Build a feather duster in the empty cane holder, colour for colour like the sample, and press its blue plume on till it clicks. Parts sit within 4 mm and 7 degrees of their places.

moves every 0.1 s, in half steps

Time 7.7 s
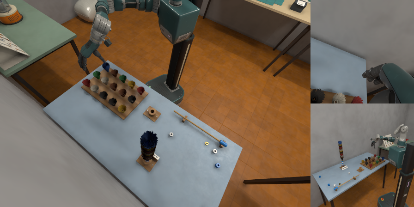C560 R424658399501600500416501446096t515488623i521606624m504606625r487607622l472604602e434623495

R502500499
hold
R504500500i501500500r500489501l500498501
R504498500i502500500m501500500r500458494l502476507
Rm502500500r502437467l506446496
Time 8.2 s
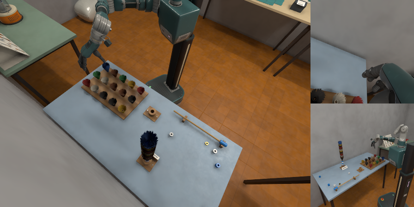C560 R425658399501600500416501446096t515488623i523605624m505606625r487574619l473587608e434623495

Rm502500500r503451448l507440467
Ri501500500l505464455
Rl501491466
Rl500501485
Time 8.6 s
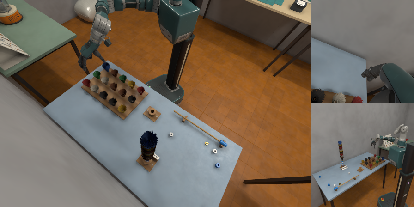C560 R425658399501600500416501446096t515488623i524605624m506606625r490539571l479538563e434623495

Rr500501495
B500502500
Rr500500498 B498506501
Rr500500499 B497512502
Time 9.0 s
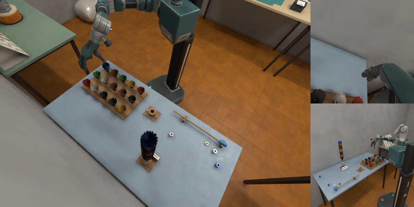C560 R425658398501600500416501446096t515488623i524605624m506606625r490540567l479539560e434623494

B495518503
B493525503
B491531504
B490536505
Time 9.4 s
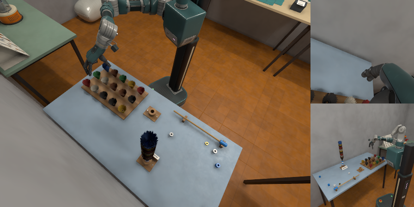C560 R435658389501600500416501445096t515488623i524605624m506606625r490540566l479538560e442622486

B489541506
B488546507
B486551508
B485555508
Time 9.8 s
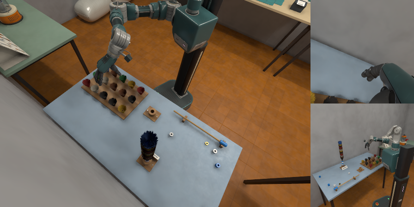C560 R453658373501600500418501443096t515488623i524605624m506606625r490540566l479539560e457623471

B483559508
B483562509
B482565510
B481568510
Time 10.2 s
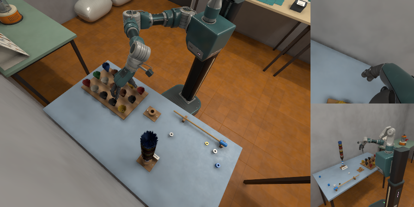C560 R474658355501600500419501441096t515488623i524605624m506606625r490540566l479539560e477623451

B480570510
B480572510
B480573510
B480573511
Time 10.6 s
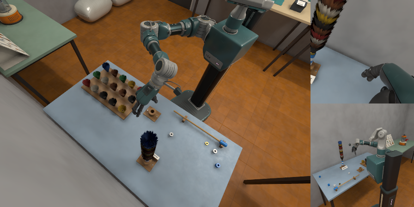C560 R505658330501600500421501439096t515488623i524605624m506606625r490540566l479538560e502623428

B480573511
B480573511
B480572510
B480570510
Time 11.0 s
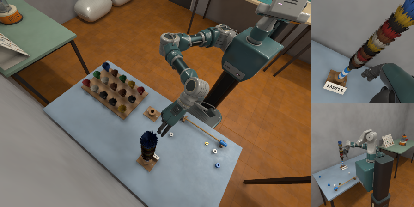C560 R534658307501600500423501436096t515488623i524605624m506606625r490540566l479538560e528623406

B481568510
B481566510
B482563509
B484560508
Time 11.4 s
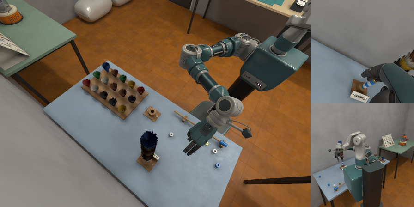C560 R560658288501600500425501434096t515488623i524605624m506606625r490540566l479538560e553623386

B485556508
B486551507
B487546507
B489541506
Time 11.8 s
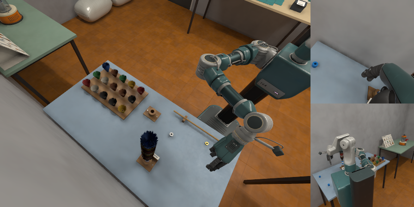C560 R581658274501600501426501433096t515488623i524605624m506606625r490540566l479538560e572623371

B490537505
B492531504
B493525504
B495519503
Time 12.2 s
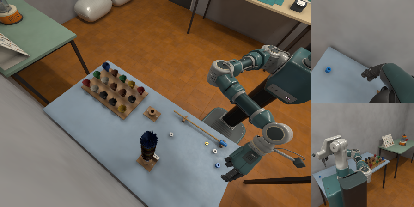C560 R593658266501600501427501432096t515488623i524605624m506606625r490540566l479538560e584623362

B496513502
B498507501
hold
hold
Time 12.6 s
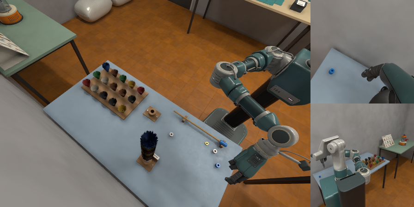C560 R596658264501600501427501431096t515488623i524605624m506606625r490540566l479538560e588623360

hold
hold
hold
R504500499
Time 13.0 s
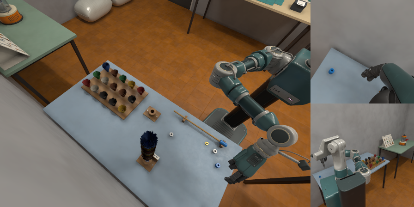C560 R596658264501600500427501431096t515488623i524605624m506606625r490540566l479538560e587623360

R502508499e500510500
R502524501e500526500
R502540501e500542500
R502550499e500550500
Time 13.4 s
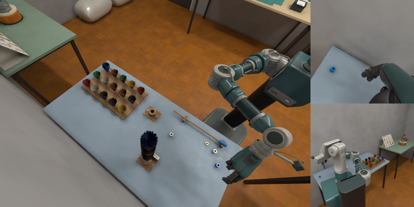C560 R596664265501600500427501431096t515488623i524605624m506606625r490540566l479538560e587627360

R502554499e500552500
R504552501e500552500
R504548501e500550500
R504544499e500548500
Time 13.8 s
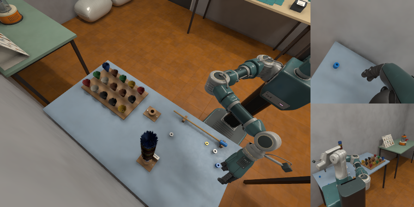C560 R596675265501600500427501431096t515488623i524605624m506606625r490540566l479538560e587638360

R502538499e501542498
R502524499e501534498
hold
hold
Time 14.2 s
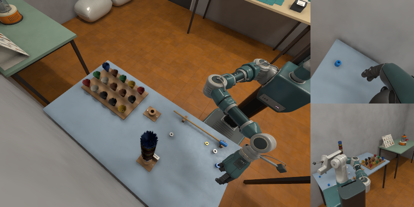C560 R596679264501600500427501431096t515488623i524605624m506606625r490540566l479538560e588645360

hold
hold
hold
E494497
E473486
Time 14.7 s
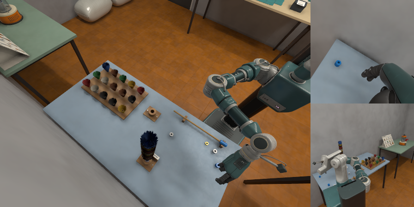C560 R596679264501600500427501431096t515488623i524605624m506606625r490540566l479539560e587644360

E441469
E410452
E392443
E395445
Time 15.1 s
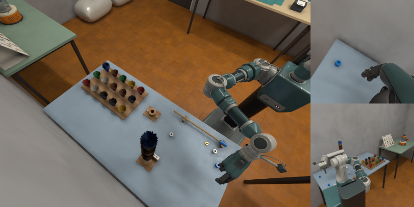C560 R596679264501600500427501431096t515488623i524605624m506606625r490540566l479538560e587644360

E419457
hold
hold
hold
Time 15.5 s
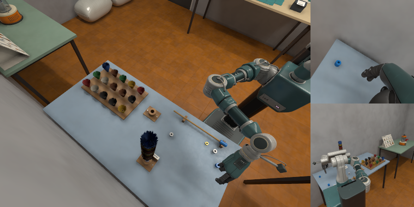C560 R596679264501600500427501432096t515488623i524605624m506606625r490540566l479539560e587644360

hold
hold
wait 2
R506508518498498499500
R507520538497496497500
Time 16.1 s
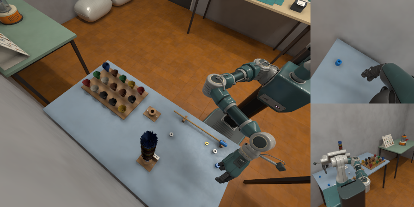C560 R596680265501600500428501431096t515488623i524605624m506606625r490540566l479538560e587645361

R506532561494494495500
R507538575494494492500
R507546586492492491500
R509548590492492491500
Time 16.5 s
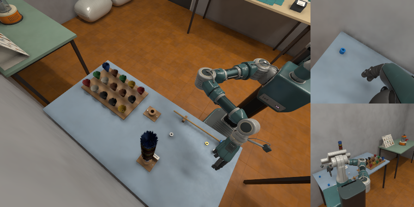C560 R598689283507600494431501427096t515488623i524605624m506606625r490540566l479538560e580651377

R509548593492490491500
R509548590492490491500
R508550592492492491500
R508550592492492491500
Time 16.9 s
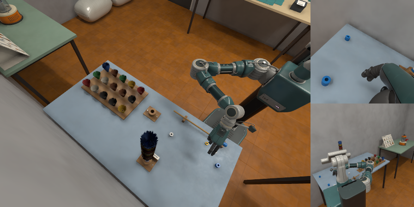C560 R599700302514598489436500423096t515488623i524605624m506606625r490540566l479538560e578659401

R509548590494490492500
R510544583494490492500
R508538568495494493500
R506528551497496495500
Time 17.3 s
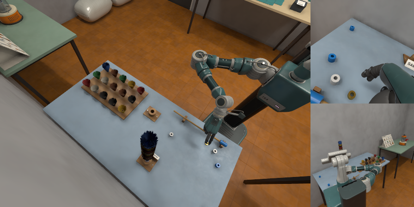C560 R601708318519597485440500420096t515488623i524605624m506606625r490540566l479538560e582662423

R503514527498496496500
R503504508
R503500500
hold
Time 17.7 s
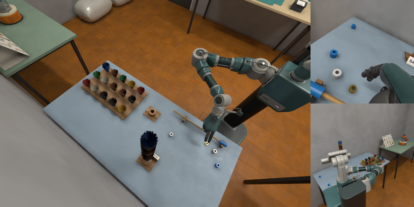C560 R602709320521597485442500419096t515488623i524605624m506606625r490540566l479538560e584662428

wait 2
R508502497500502500500t500505501i500491501m500494500
R514504496t500511501i500486501m500489500
R517508496t500511501i500487500m500488500
R515510498500502500500t500512500i500489500m500488500
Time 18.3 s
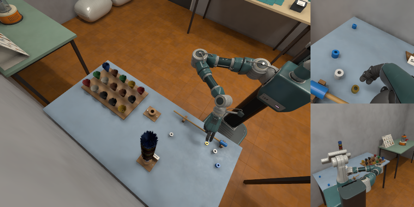C560 R603710319521597485441500419081t515498624i524592625m506596625r490540566l479538560e583662426

R514512496t500512500i500488500m500488500
R511512496t500512500i500488500m500488500
R510514498t500512500i500488500m500488500
R507514501500502500500t500511500i500488500m500488500
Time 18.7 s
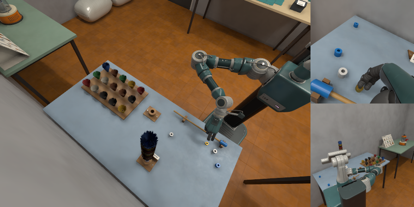C560 R605713319521597485440500420051t515512624i524577625m506580625r490540566l479538560e583664425

R506512500t500510500i500495500m500488500
R504510498t500510500i500495500m500495500
R504510498t500503500i500497500m500495500
R503510500t500503500
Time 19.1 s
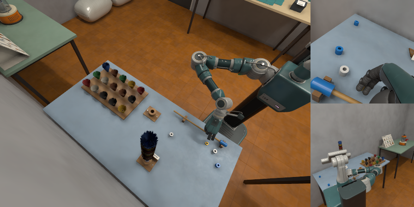C560 R606716319521596484440500420031t515524624i524568625m506570625r490540566l479538560e583666425

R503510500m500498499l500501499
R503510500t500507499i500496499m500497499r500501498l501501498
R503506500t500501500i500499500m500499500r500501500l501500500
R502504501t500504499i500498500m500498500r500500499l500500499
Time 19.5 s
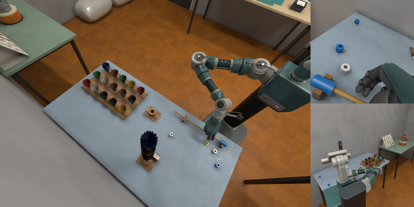C560 R606718319521596484440500420024t515527624i524566625m506567625r490540565l479539559e583666425

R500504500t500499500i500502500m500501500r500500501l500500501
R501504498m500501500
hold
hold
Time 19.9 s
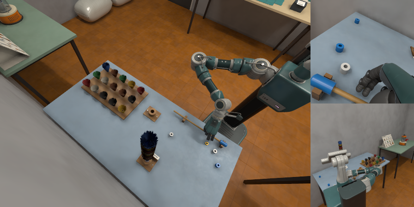C560 R606719319521596484440500420025t515527624i524567625m506567625r490540566l479539560e583667424

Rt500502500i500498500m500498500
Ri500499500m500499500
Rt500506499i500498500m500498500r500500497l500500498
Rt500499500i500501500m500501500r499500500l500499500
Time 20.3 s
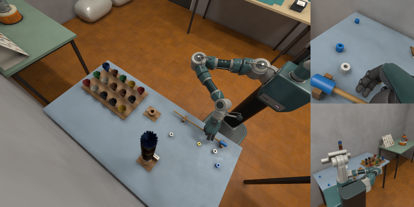C560 R606719319521596484440500420021t515530624i524566625m506566625r490540565l479539559e583667424

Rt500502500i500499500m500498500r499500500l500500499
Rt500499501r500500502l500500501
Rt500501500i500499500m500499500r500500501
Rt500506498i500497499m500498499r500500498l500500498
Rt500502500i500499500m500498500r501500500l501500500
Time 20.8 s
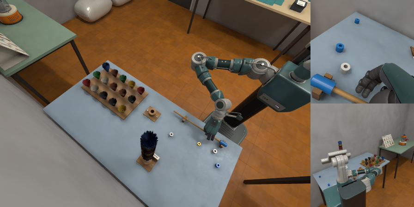C560 R606719319521596484440500420017t515532624i524564625m506564625r490540565l478539559e583667424

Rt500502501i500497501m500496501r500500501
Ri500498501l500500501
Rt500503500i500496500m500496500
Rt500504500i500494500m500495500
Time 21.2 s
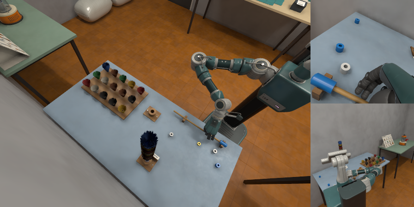C560 R606719319521596484440500420011t515534624i524561625m506560625r490540566l478539559e583667424

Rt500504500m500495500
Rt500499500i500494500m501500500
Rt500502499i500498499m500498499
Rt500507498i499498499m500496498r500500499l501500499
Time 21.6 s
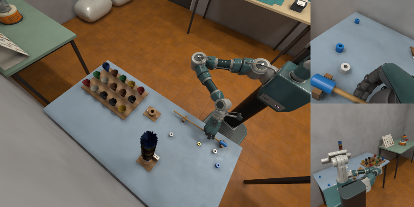C560 R606718319521596484440500420008t515534625i524556626m507557626r490540566l478539559e583667424

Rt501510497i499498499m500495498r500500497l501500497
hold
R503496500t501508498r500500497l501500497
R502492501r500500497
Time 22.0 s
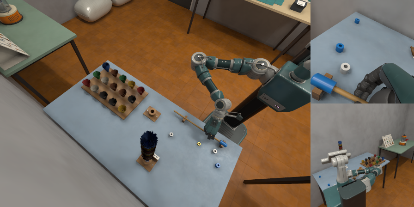C560 R606718319521596484440500420006t515536624i524557626m507557625r490540563l479539556e583667424

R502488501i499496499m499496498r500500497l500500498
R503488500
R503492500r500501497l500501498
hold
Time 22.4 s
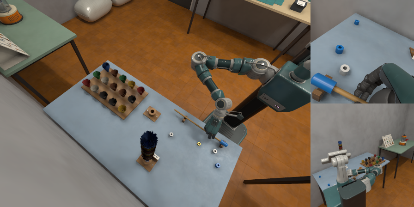C560 R606717319521596484440500420006t515536624i523556626m506557625r490540560l479539554e583666425

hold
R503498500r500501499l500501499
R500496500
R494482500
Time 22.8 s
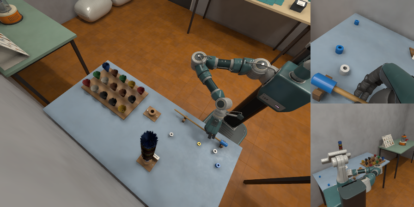C560 R606716319521596484440500420006t515536624i523556626m506557625r490541558l478541552e583666425

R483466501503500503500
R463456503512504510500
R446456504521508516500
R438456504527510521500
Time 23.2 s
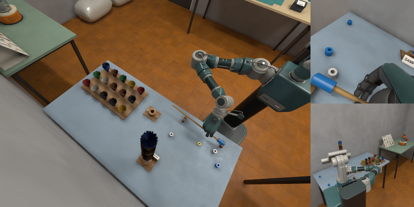C560 R598709320515598491437503422006t515536624i523556626m506557625r490541558l478541552e582662423

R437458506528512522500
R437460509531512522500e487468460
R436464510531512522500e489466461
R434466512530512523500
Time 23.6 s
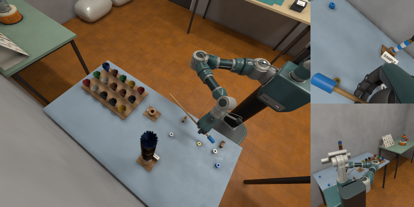C560 R584700322500599512430509429006t515536624i523556626m506557625r490541558l478541552e579655414

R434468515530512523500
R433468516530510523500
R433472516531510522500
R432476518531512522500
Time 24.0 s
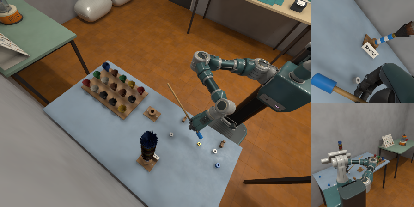C560 R568694327487593534423512437006t515536624i523556626m506557625r490541558l478541552e578650407

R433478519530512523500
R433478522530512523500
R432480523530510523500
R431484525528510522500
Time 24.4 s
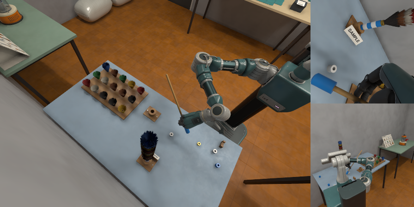C560 R553689332477580555416513447006t515536624i523556626m506557625r490541558l478541552e578647401

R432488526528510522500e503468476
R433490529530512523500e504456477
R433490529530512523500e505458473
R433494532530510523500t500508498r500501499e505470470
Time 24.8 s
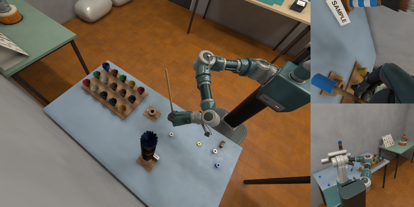C560 R538687339471562573410510457006t515536624i523556626m506556625r490541558l478541552e579639396

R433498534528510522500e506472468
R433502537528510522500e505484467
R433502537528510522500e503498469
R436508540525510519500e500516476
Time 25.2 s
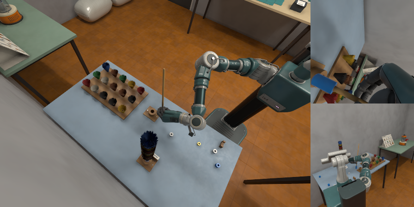C560 R525686346470543585407505464006t515536625i523556626m506556625r490542557l478541552e580635390

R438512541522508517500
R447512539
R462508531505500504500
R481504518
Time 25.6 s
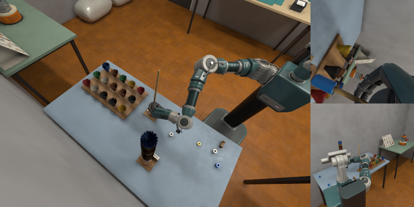C560 R512688355471529591405500469006t515536625i523556626m506556625r490542557l478541552e579639389

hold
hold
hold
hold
